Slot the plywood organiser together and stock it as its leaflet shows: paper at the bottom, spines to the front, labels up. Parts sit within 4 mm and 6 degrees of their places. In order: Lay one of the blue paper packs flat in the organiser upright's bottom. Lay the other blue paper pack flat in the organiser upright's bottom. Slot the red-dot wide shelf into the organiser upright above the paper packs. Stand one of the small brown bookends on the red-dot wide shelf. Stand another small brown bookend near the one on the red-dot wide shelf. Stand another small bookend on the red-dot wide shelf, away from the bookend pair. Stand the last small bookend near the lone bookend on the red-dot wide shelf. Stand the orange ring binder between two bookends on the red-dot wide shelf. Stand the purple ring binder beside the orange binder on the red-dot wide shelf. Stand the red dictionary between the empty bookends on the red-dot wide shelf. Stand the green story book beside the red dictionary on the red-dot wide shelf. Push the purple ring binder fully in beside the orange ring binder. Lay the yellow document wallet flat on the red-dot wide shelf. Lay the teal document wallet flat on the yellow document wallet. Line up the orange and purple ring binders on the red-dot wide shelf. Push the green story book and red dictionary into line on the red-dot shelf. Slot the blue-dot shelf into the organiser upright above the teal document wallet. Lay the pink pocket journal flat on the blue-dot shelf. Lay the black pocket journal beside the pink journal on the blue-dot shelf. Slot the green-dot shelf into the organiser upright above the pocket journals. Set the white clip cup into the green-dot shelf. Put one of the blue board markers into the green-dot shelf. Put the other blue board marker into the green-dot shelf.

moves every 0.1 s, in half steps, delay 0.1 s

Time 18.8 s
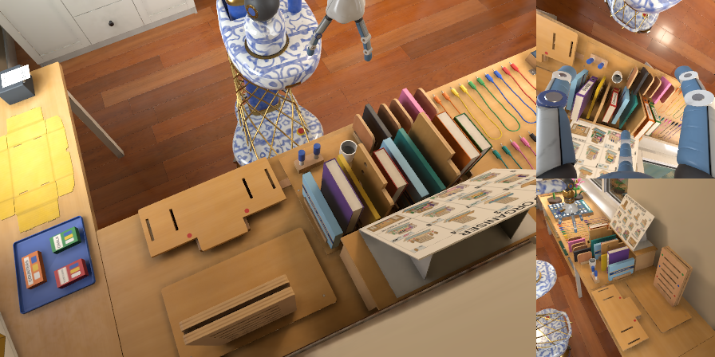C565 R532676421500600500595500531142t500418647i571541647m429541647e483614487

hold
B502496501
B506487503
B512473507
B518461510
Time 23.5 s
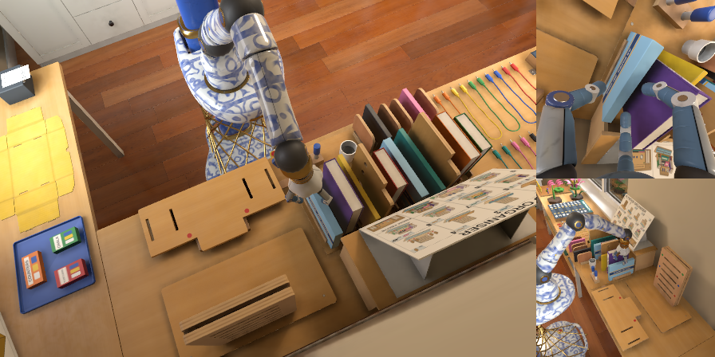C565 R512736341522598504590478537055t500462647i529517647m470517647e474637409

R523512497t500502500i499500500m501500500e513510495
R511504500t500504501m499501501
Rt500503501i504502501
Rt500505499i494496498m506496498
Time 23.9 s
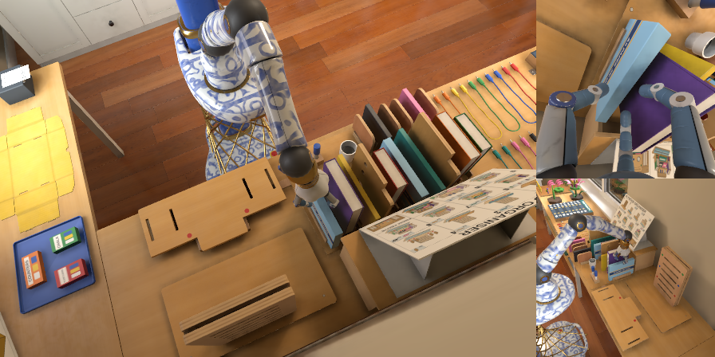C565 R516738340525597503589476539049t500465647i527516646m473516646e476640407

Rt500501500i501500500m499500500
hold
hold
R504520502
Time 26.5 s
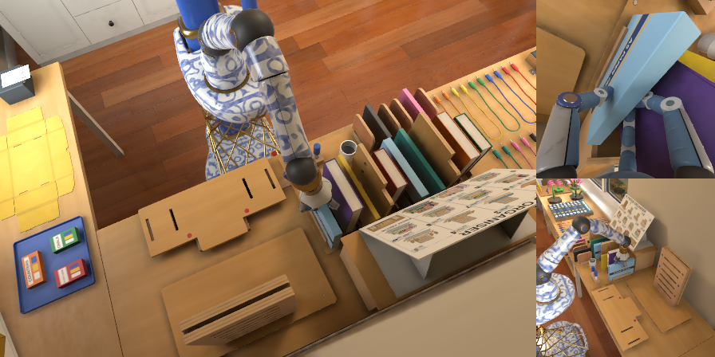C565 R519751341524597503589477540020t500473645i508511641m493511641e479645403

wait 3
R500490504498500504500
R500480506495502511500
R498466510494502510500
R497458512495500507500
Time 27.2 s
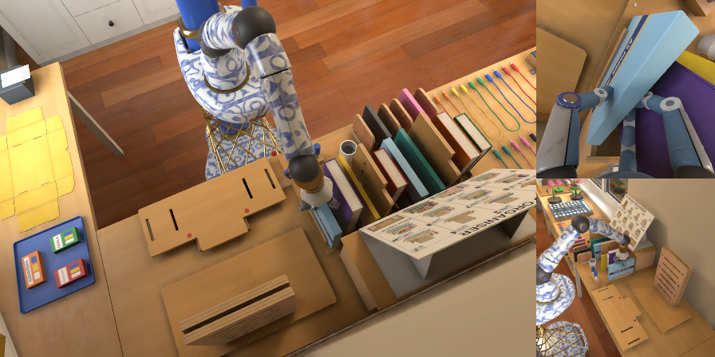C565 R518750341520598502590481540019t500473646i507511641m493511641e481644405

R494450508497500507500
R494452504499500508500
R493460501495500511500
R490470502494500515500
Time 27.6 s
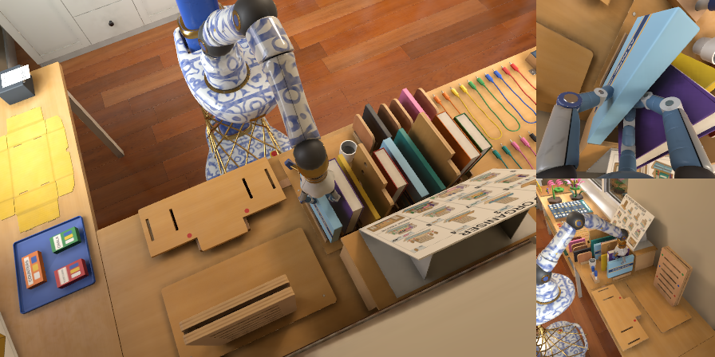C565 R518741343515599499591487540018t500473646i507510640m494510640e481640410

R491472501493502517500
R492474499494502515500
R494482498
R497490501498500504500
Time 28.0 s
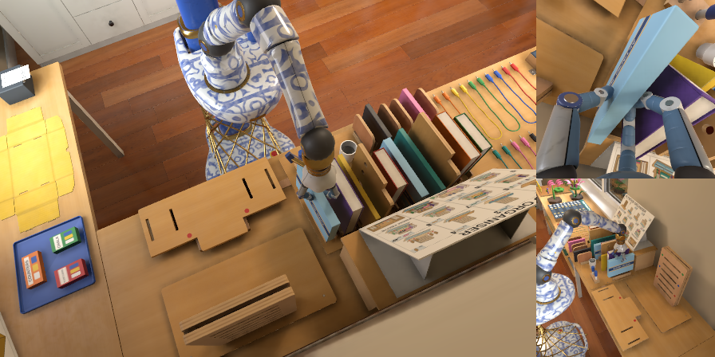C565 R515735342504600494592498539017t500473646i507510640m494510640e484638414

hold
hold
hold
R479488489498510499500
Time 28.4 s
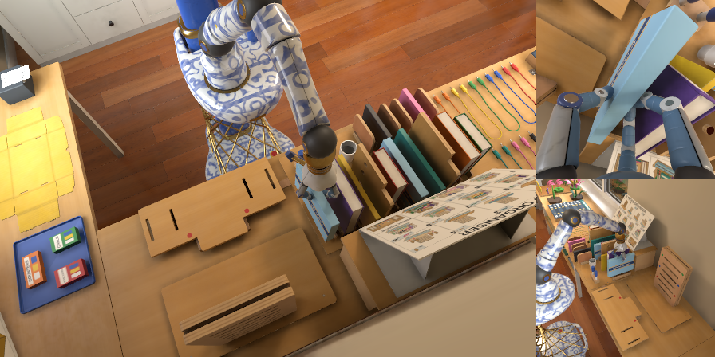C565 R515735343503600494592500539017t500474646i507510640m494510640e484638415

R455482477499518497500
R437478469499526497500e483494495
R434480466499528497500
R435484464497530497500
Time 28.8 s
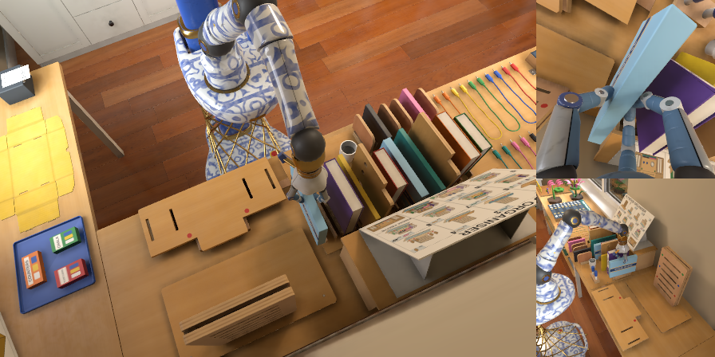C565 R507732338504600493596499529017t500474646i507510640m494510640e481637414

R434486461497530497500
R433490463497532497500
R437494465497530497500
R439498466497530497500
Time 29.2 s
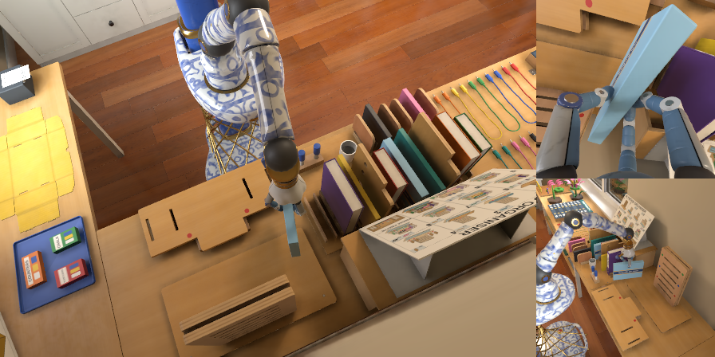C565 R494730330504599490600496507017t500474646i507510640m494510640e477637411

R439498464497530497500
R439500466497530497500
R440500466497530497500i490489492m509488492
R440502466499532497500e492516477
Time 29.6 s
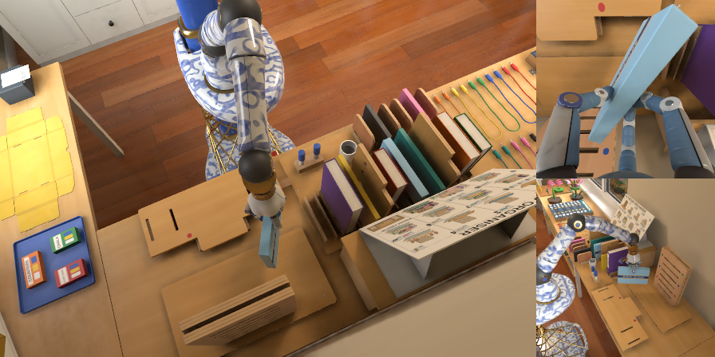C565 R481731323505599487599493485017t500474646i507510640m494510640e473638406

R442502467497532497500
R442504467497530497500
R442504467497530497500
R442504467497530497500
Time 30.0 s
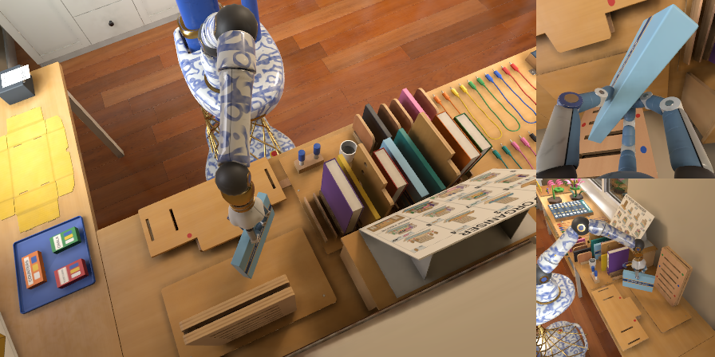C565 R468732316504599485592490463017t500474646i507510640m494510640e470641401

R442504467497530497500
R442504467497530497500
R442504467497530497500
R442504467497530497500
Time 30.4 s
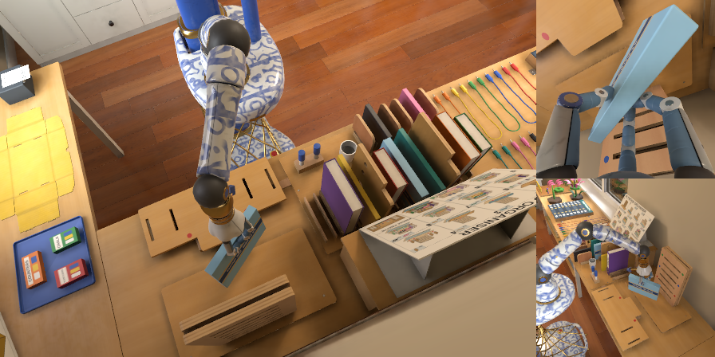C565 R456734308503598483582487444017t500474646i507510640m494510640e466646396

R442504467497532497500
R441506469497532497500
R441506469497530497500e477532471
R440504468497530497500e474536469
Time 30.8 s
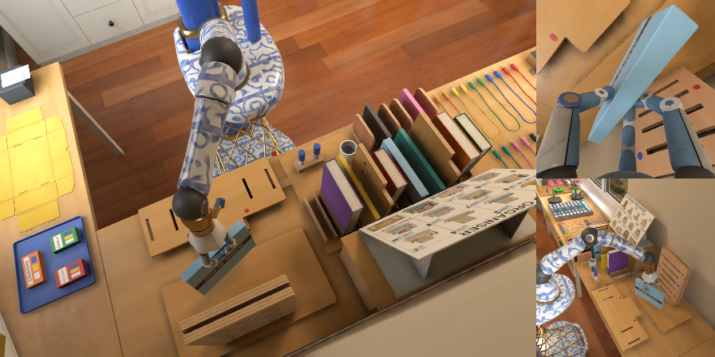C565 R444736301502598481566485427017t500474646i507510640m494510640e461652390

R440506468497530497500e470536472
R438508467495530496500e466536473
R441508469495528496500
R459510470490522494500
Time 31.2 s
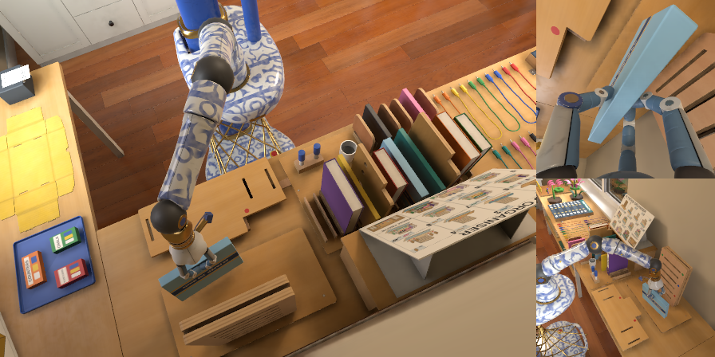C565 R431739294500598479548482414017t500474646i507510640m494510640e454660384

R479512472484514491500
R496512472478508491500
R507512473476502490500
R513512473476500490500
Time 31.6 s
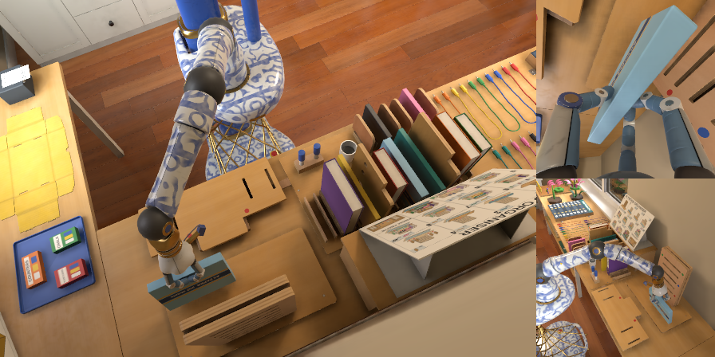C565 R425742288502596472537473411017t500474646i507510640m494510640e450663382

R511512474478500491500
R511508479480500491500
R510506482482498492500
R506500492
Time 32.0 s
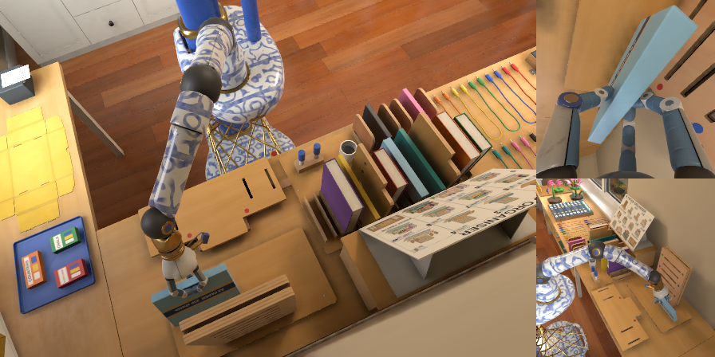C565 R428746281509589455534455417017t500474646i507510640m494510640e448662382

hold
hold
R502496501498500499500t500523489i490490492
hold
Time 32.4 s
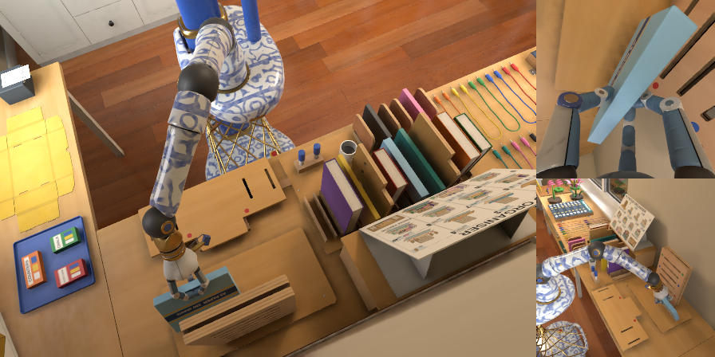C565 R428746280511587452534451420017t500474646i507510640m494510640e447662382

hold
hold
hold
R499494502
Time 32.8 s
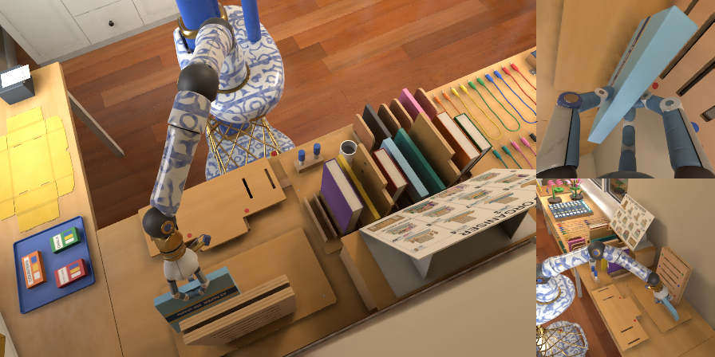C565 R429746280511587451533451420017t500474646i507510640m494510640e446662382

R501492503
hold
hold
R499496502
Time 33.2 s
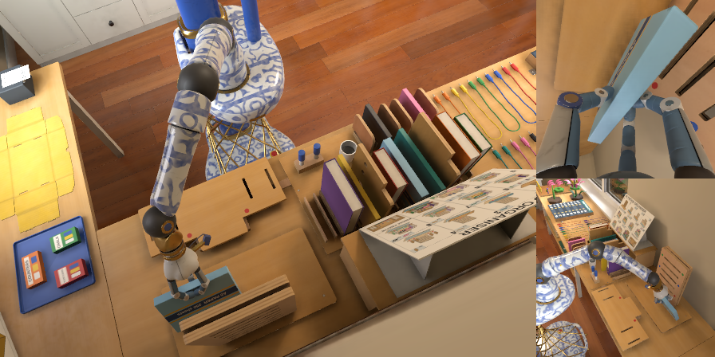C565 R429746280511587451533451420017t500474646i507510640m494510640e447661382

hold
R499496502498500499500
R499502502494500498500
R499508502489500495500
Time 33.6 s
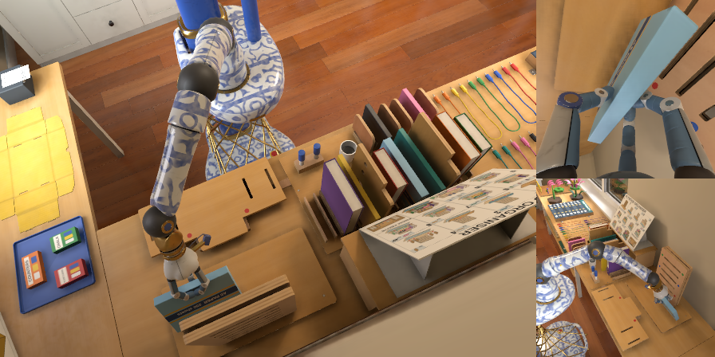C565 R429746280511587451533451420017t500474646i507510640m494510640e447661382

R499512502487500495500
R498512504487500495500
R498514506489500495500
R495514507492498494500t500521491i492492494m507490494
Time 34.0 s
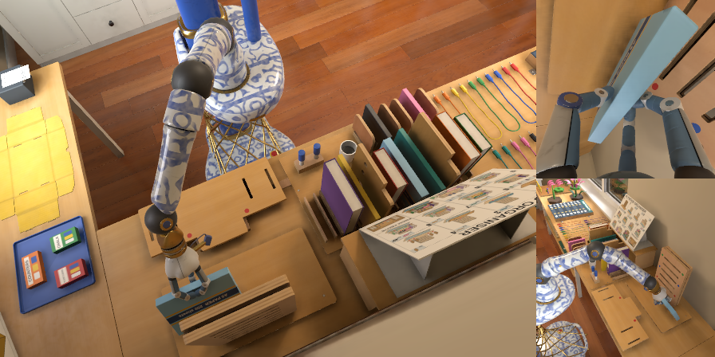C565 R429749280514582445532444424017t500474646i507510640m494510640e443659383

R493512512496496494500t500516494i498495498m501493498
R492514518502494494500t500511496i500497499m500496499
R491516520507494494500t500504499i500499500m500498500
R491520520509494495500t500500499i499500500m500499500
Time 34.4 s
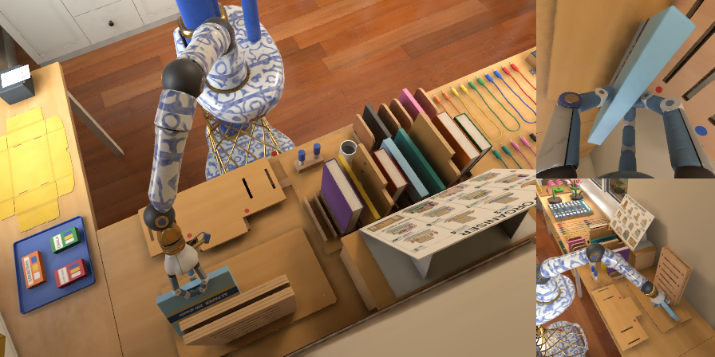C565 R428753282518580443531441426019t500474646i507511641m494511641e438659384

R490520518t500499499i501500500m499500500
R494520515503498499500t500501500i499500500m501500500
R495520513t500502500i500500499m500501500
R495520513504500502500t500500499i502502500m498502500
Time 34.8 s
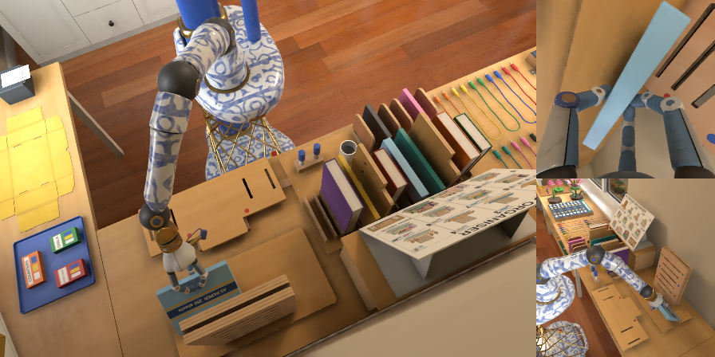C565 R426757286521582447532443425021t500470646i508511641m493511641e435660383

R495520511t500493499i514506503m485506503
R496518509t500499499i510503504m489503503
R496518509502500501500t500495499i514504504m485504504
R497520507504500502500t500497499i511503503m489503503
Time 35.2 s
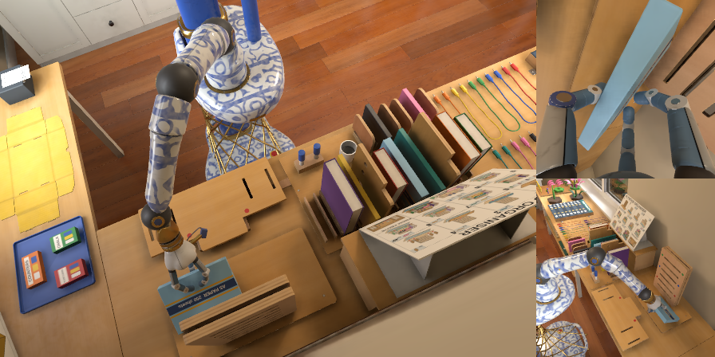C565 R425761288521583448533444424034t500464647i514514642m486514643e434661383

R498520506t500490499i515505502m486505502e507512494
R498518506t500495499i509503501m492503501
R498516504502500501500t500492500i510504501m490504501
R498516504t500495500i507503501m492503501
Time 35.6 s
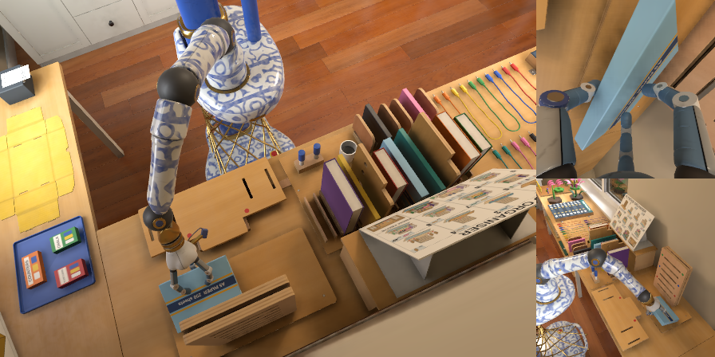C565 R424766290521584449533445423062t500454646i531519646m470519646e434664382

R498516504502500501500t500490500i510505500m489505500
R498516504502500501500t500495500i506503500m494503500
R498516504t500493500i509505500m492505500
R498514504502500501500
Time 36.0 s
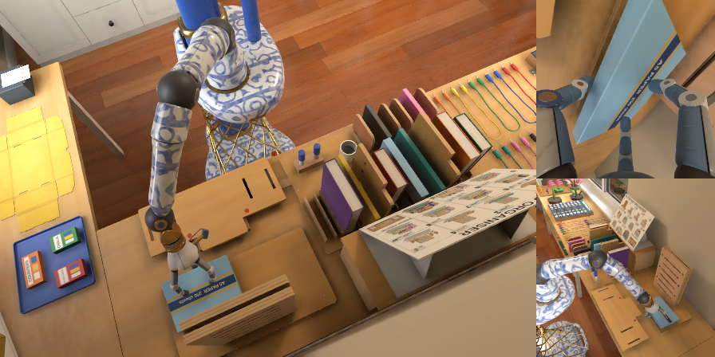C565 R424770290520584450533446422085t500441646i540523647m460523647e434666381

R496512509i508505500m491505500
R495508513t500501501
R494502515t500503501
R494496515i502501500
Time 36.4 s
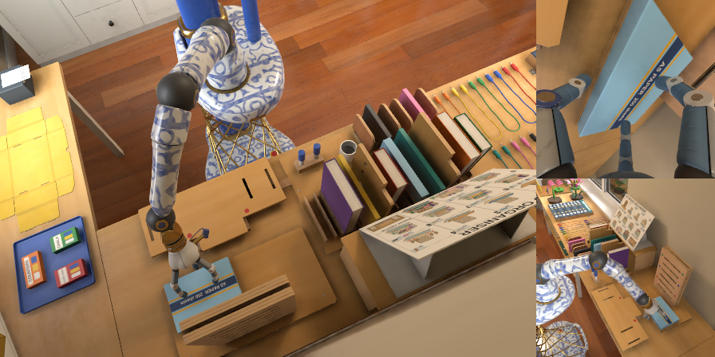C565 R423773292520585451533447422099t500439646i548528647m452528647e433666381

Rt500502500
hold
hold
hold
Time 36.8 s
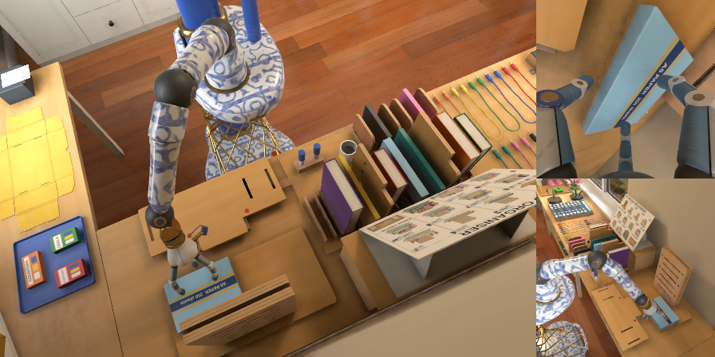C565 R423772294520585451533447422099t500442647i550529647m450529647e432665382

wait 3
R500500500
hold
hold
R504490486
R507480473
R511484468
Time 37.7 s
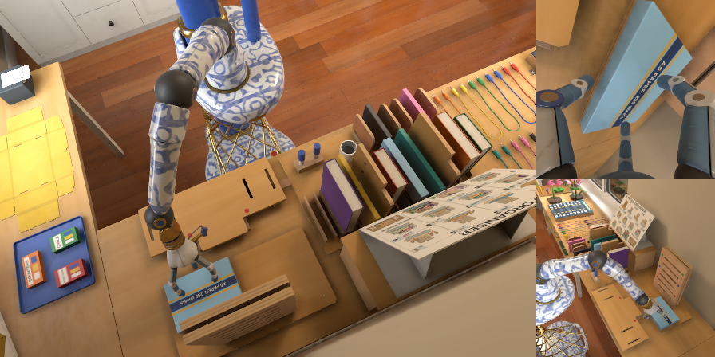C565 R423771292520585451533447422099t500442647i550529647m450529647e432665382

R512494472
R512498477
R510500480t500504500
R507500488t500505500
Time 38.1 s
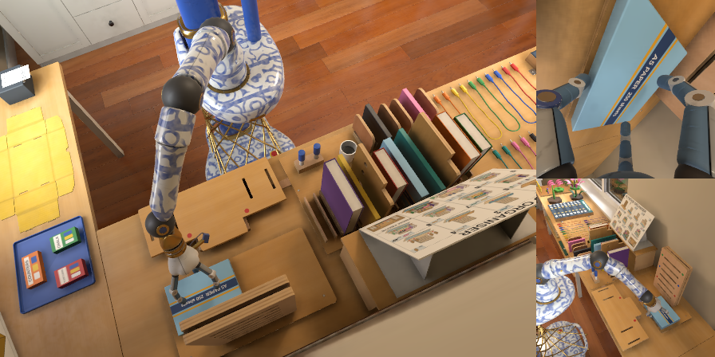C565 R425770287520585451534448422102t500438646i550529647m450529647e435668380

Rt500506500
R497500507t500507501
R492500518
R494498515t500504500
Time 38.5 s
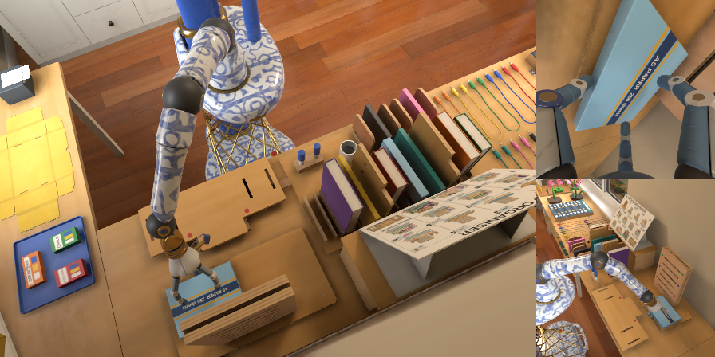C565 R425770287520585451534447422098t500443647i550529647m450529647e436669380

Rt500499500
Rt500497500
Rt500497500
hold
hold
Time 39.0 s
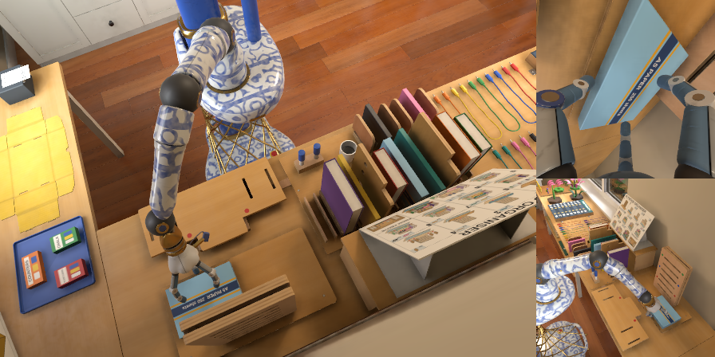C565 R425770288520585451533447422098t500443647i550529647m450529647e435667380

R496478514t500501500i499500500m501500500
R498458525t500506500i493496500m507496500
R519444536504496500500t500502500i499499500m502499500
R545444543508490501500t500506500i495497500m505497500
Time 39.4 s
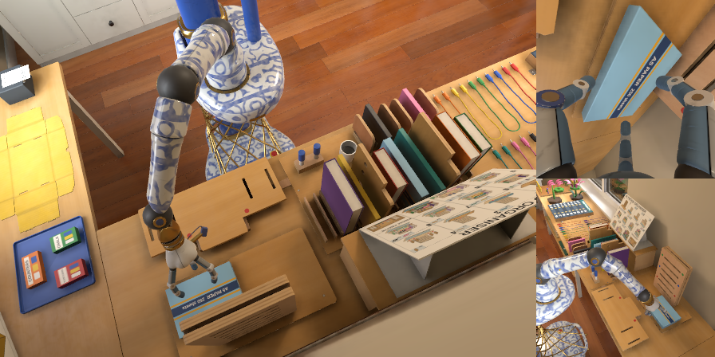C565 R424764292520585451533447422092t500446647i547527647m453527647e435662383

R565444547508486501500t500509500i492496500m508496500e548440531
R574444551508486501500i490494500m510494500
R578446552508484501500t500509500i490494500m510494500
R579446555508484501500t500511500i490494500m510494500
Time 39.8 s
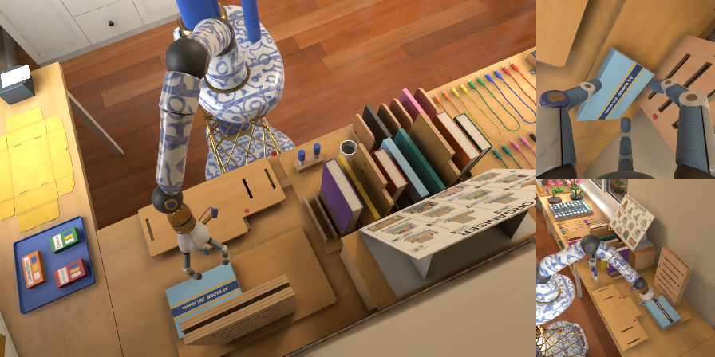C565 R438752302523587457541451423074t500454647i539523647m461522647e443650389

R579448555508482501500t500512500i490494500m510494500
R580450553507482503500t500505498i493496498m507496498
R579452555506480502500t500513496i483490494m517490494
R583452556504480502500t500502500i498499500m502499500
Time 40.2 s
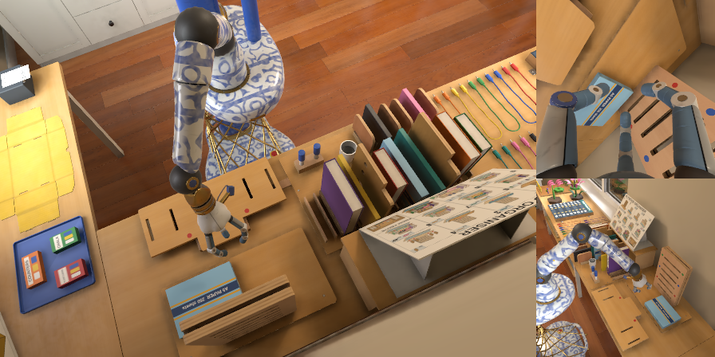C565 R455742313527589464551455427050t500465646i528516646m472516646e451639399

R582454558504480502500t500508499i491495498m508495498
R582456558503478503500t500497502i506504503m494504503
R579458559503476503500
R581460560503476503500e526472552
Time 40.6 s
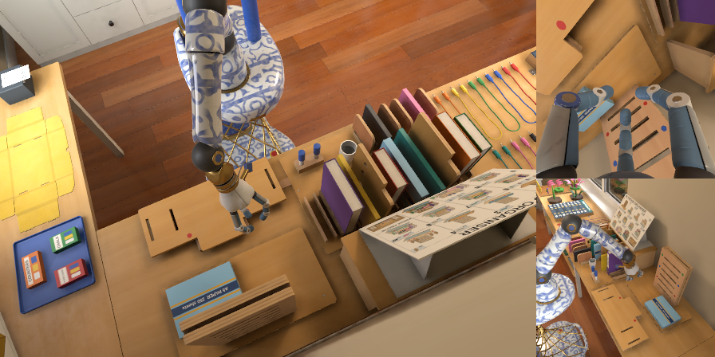C565 R472732325530590470562457435039t500471646i523513645m477514645e456630410

R580464562500476504500
R581468564500474504500
R580470564500474504500i501500500
R580474564500474506500
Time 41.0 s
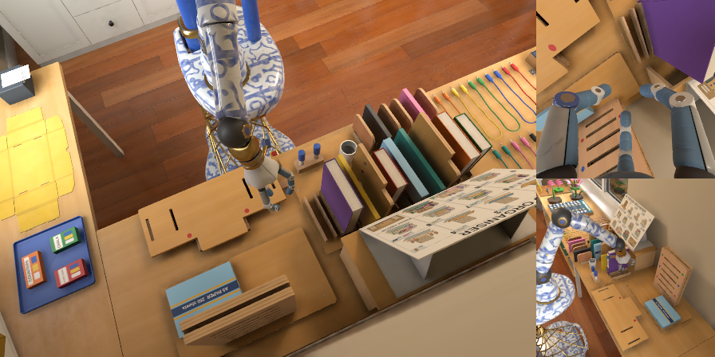C565 R489725339532591475574460447047t500468647i527516647m473516647e460624422

R581478566500472506500
R582480567500470506500
R582484567500470506500
R582488567497470507500
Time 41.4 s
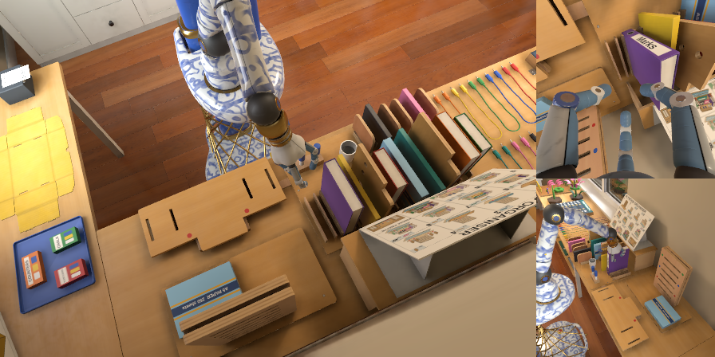C565 R506720353532593481586463464047t500468647i528516647m473516647e462621430

R584492568496468509500
R584496568496468509500
R585500566496468509500
R586504564495468511500
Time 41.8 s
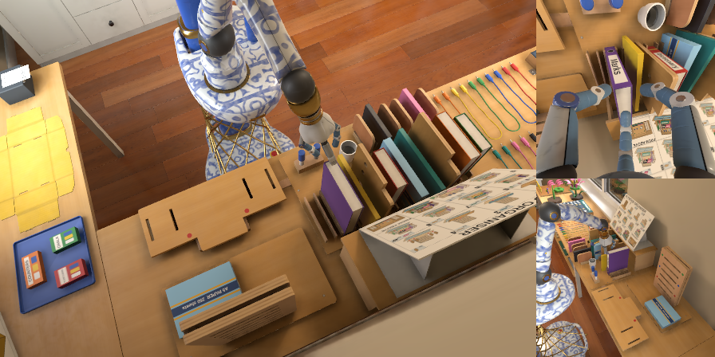C565 R524719367530594485594468486047t500468647i528516647m473516647e465620435

R587510562495468513500e545512512
R588514559492468514500
R590522555488468512500
R592528549486470512500
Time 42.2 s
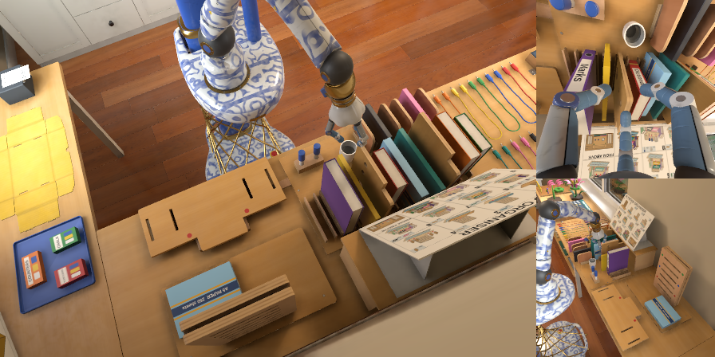C565 R542722380523596486597478510047t500468647i528516647m473516647e474622438

R593534541486472514500
R593540531483476515500
R587548519479480513500
R579552507478484510500
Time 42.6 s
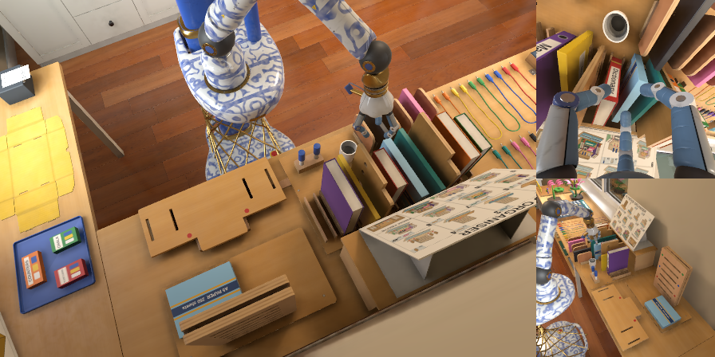C565 R562729388516597480595491530047t500468647i528516647m473516647e489629439

R563544500482488507500
R544534494487492505500
R520518493493496501500
R506506496
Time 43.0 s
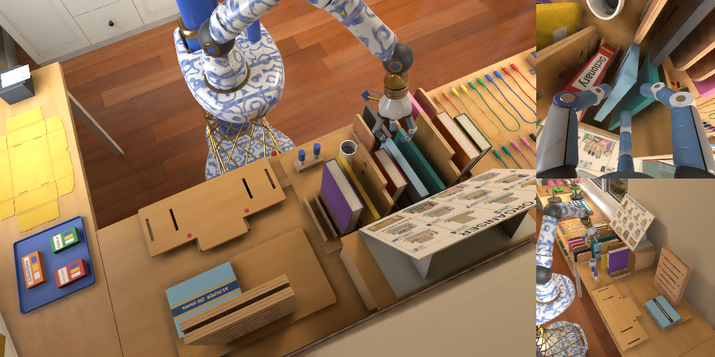C565 R574738387512595470592501539047t500468647i528516647m473516647e502639441

hold
hold
hold
R500522494498500499500
R504544486496500498500
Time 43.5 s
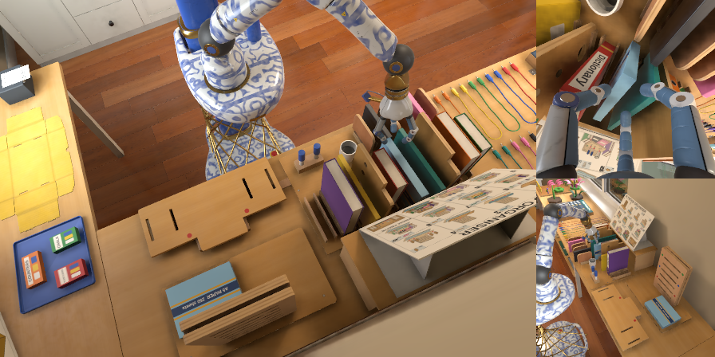C565 R574738387513594469592500539047t500468647i528516647m473516647e503640442

R507552483
R507544483
R505538487
R504532491e516520498
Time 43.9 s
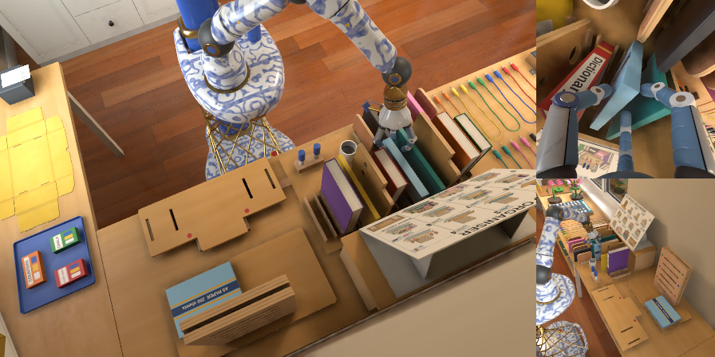C565 R575748384513594468592500539047t500468647i528516647m473516647e507645440

R502516494
R501504498
hold
Rt500503500i497498500m503498500
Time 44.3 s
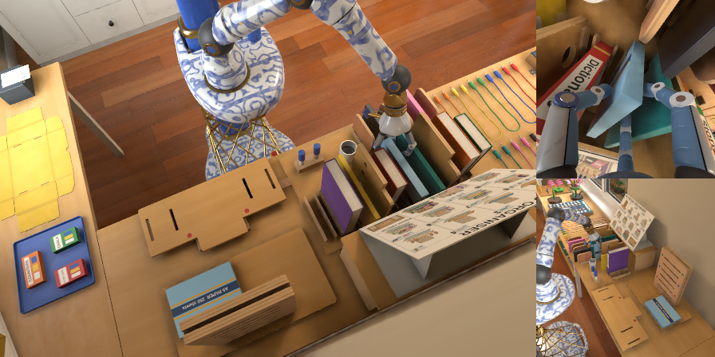C565 R576752383513594468592500539047t500468647i528516647m473516647e509648439

Rt500503500i495497499m504497499
Rt500510497i486492495m513492495
Rt500502499i497498499m503498499
Rt500508498i492495497m509495497
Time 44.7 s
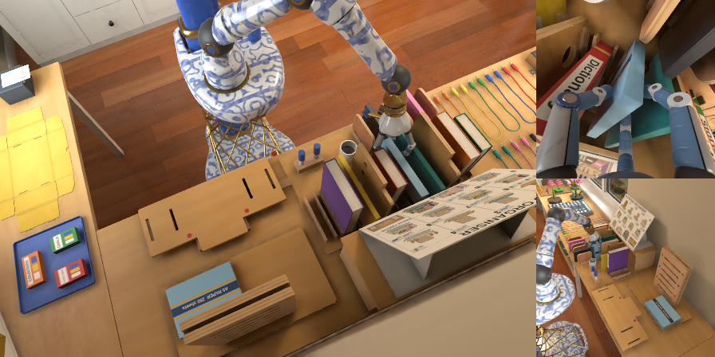C565 R576752383513594468592500539036t500472646i522513646m478513645e509648439

Rt500516494i485490493m515490493
Rt500523490i477485486m523485486
Rt500522489i481486487m519486487
Rt500525488i486485490m514485490
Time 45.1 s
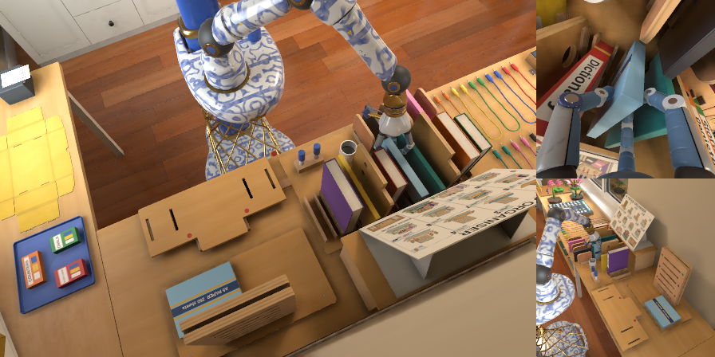C565 R576752383513594468592500539022t500474646i512511642m489511642e509648439

Rt500526488i492485494m507485494
Rt500524489i493484493m506484494
hold
Ri494483492m506483493
Rt500525488i494482492m505482493
hold
R500496500i496482493m503482494
R499478497
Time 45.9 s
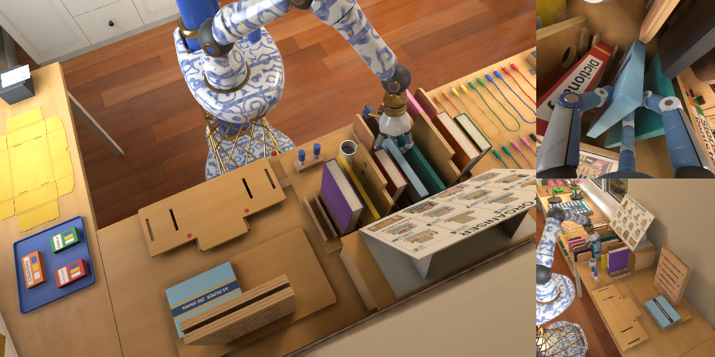C565 R576752383513594468592500539018t500474646i508510642m493510641e509648439

R500458494
R505444489t500526487i497482494m502482494
R507442483t500525488i486488489m514488488
R512450470
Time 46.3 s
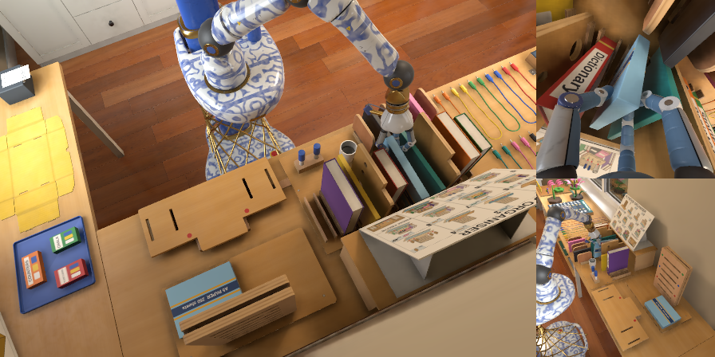C565 R576745381513594468592500539018t500473646i508509642m491509642e507646439

R514458460498498499500
R515458465i490486491m512486489
R512448472
R505440487
